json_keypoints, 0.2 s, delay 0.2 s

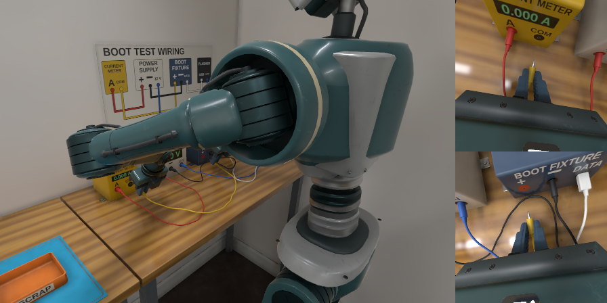R 564 -237 862, 51 -2 -86, 0 -100 2, 11. L 566 121 864, 53 1 -85, 0 -100 -1, 11. Base. Camera -171 549 1359, 59 -71 -39, -75 -66 4
{"right": {"points": [502.7, -235.1, 965.7, 564.0, -221.6, 862.2, 563.9, -252.5, 862.8]}, "left": {"points": [503.1, 120.3, 966.3, 566.5, 105.8, 864.2, 566.3, 136.6, 864.4]}, "base": [0.0, 0.0, 0.000]}

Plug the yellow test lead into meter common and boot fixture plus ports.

{"right": {"points": [545.0, -234.8, 977.4, 593.0, -227.5, 867.2, 592.7, -247.9, 867.6]}, "left": {"points": [545.3, 119.8, 976.4, 595.4, 111.0, 867.3, 595.3, 131.0, 867.4]}, "base": [0.1, 0.0, 0.000]}
